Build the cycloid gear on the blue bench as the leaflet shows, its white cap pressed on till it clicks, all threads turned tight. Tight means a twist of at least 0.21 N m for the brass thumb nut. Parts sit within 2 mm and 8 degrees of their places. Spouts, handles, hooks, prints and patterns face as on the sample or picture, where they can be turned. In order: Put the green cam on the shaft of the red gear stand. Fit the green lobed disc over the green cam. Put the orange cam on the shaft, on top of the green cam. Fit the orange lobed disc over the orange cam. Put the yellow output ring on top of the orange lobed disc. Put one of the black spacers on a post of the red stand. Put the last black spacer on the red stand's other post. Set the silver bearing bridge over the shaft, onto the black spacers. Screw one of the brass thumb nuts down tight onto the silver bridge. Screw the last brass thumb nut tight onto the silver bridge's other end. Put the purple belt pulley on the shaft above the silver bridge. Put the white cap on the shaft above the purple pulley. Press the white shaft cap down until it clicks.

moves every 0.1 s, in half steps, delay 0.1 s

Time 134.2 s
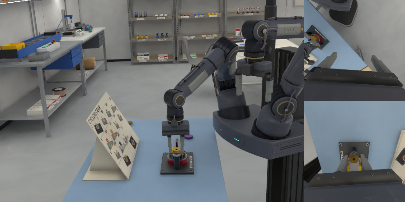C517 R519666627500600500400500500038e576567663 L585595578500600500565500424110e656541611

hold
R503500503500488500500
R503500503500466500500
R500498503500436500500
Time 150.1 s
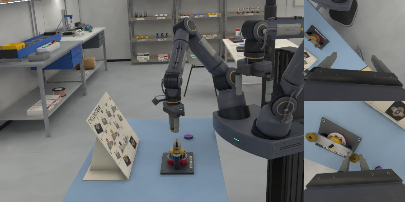C517 R520658664500600501451499587029e539551722 L585595578500600500565500424110e657541611

R507516490
R503510497
R501504501499500501500
hold
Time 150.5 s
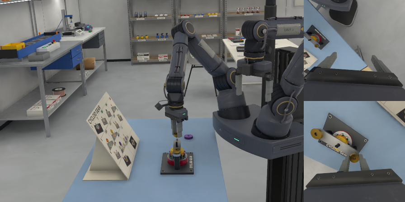C517 R522661660500600500446500584029e537553719 L585595578500600500565500424110e657541611

hold
hold
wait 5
R500500506
hold
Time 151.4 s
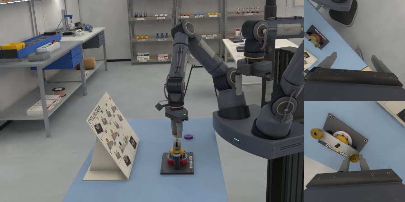C517 R522661660500600500446500584029e537553719 L585595578500600500565500424110e657541611

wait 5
R501498501
hold
hold
R501502501
R501508501
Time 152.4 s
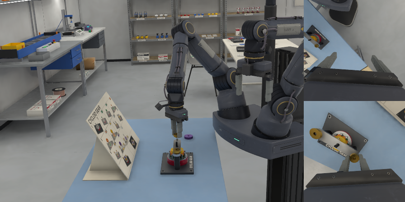C517 R522662660500600500446500584029e537553719 L585595578500600500565500424110e657541611

R503510503
R503510503
R501508501500500500500
hold
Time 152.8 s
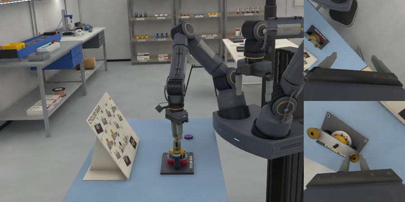C517 R522664660500600500446500584029e536554718 L585595578500600500565500424110e657541611

R501502501
hold
hold
R501500501500524500500
R501500501500552500500
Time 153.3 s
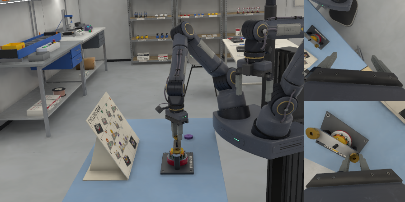C517 R522664660500600500446500584028e536554717 L585595578500600500565500424110e657541611

R501500501500584500500
R501500501500604500500e529484475
R500500503500614500500
R500500503500616500500
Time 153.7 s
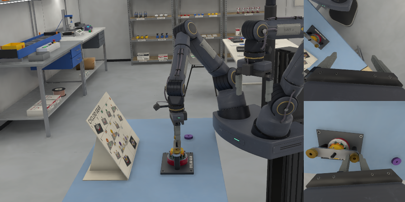C517 R522664660500600500500500600028e540552714 L585595578500600500565500424110e656541611

R500500503500618500500
R500500503500616500500
R500500503500616500500
R500500503500618500500
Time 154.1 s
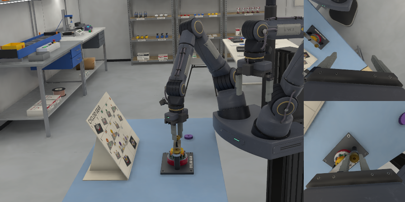C517 R522664660500600500569500572028e546549708 L585595578500600500565500424110e656541611

R500500503500614500500e535492465
R500500503500616500500
R502500504500618500500
R502500504500618500500
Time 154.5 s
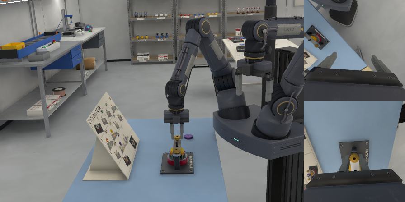C517 R522664660500600500598500483028e553547701 L585595578500600500565500424110e656541611

R502500504501616499500
R502500504501618499500
R503500503500616500500
R503500503500616500500
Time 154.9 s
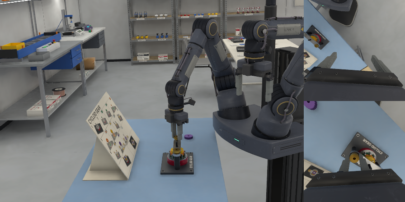C517 R522665660500600500549500413028e560547694 L585595578500600500565500424110e656541611

R503500503500614500500
R503500503500616500500e542512454
R503500503500616500500
R501500501500618500500
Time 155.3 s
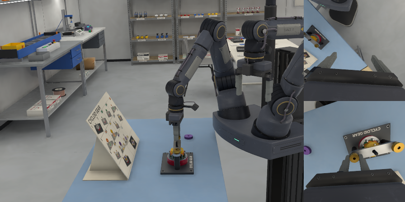C517 R522665660500600500465500406028e568548686 L585595578500600500565500424110e656541611

R501500501500616500500
R501500501500612500500
R501500501500590500500
R501500501500566500500
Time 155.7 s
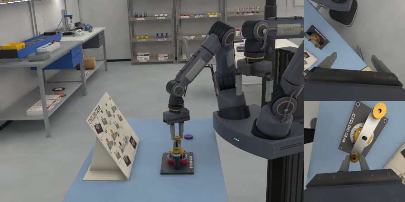C517 R522665660500600500406500466028e576552678 L585595578500600500565500424110e656541611

R501500501500534500500
R501500501500512500500
hold
hold
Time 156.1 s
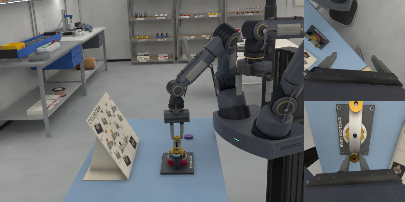C517 R522665660500600500400500497028e579554674 L585595578500600500565500424110e656541611

R501500501500498500510
R501500501500498500507
hold
hold
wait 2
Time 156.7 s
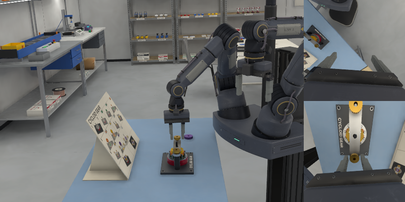C517 R522665660500600500400500497038e579554674 L585595578500600500565500424110e656541611

R500498503500486500500
R500498503500464500500
R502498504500436500500
R502500504500410500500
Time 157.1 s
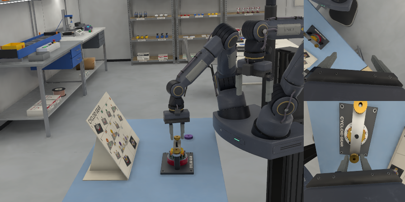C517 R522665660500600500401500485035e578554675 L585595578500600500565500424110e656541611

R500500503500394500500
R500498503500388500500e468484535
R501498501499388499500
R503498503499386499500
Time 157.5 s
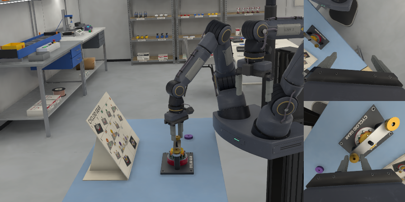C517 R522665660500600501430500429035e571550683 L585595578500600500565500424110e656541611

R500498503500388500500
R500498503500388500500
R501498501500390500500
R501500501500390500500
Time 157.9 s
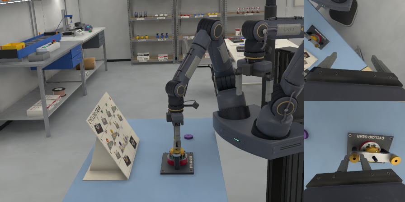C517 R522665660500600500508500400035e563547691 L585595578500600500565500424110e656541611

R503500503500388500500e470498530
R502498504500388500500
R500498503500388500500
R500500503500388500500
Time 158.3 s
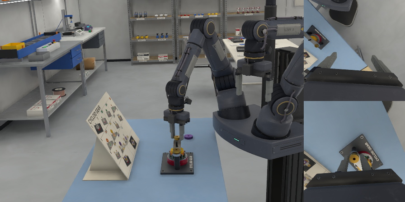C517 R522665660500600500579500439035e556547698 L585595578500600500565500424110e656541611

R501500501500390500500
R501498501500388500500
R501498501500388500500
R501500501500388500500e473508524
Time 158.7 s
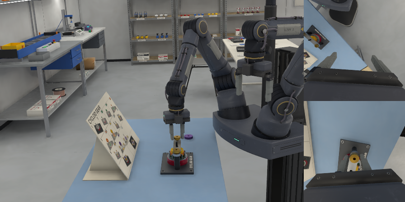C517 R522665660500600500595500530035e549548705 L585595578500600500565500424110e656541611

R503500503499388499500
R503500503500386500500
R500498503500386500500
R501498501500388500500
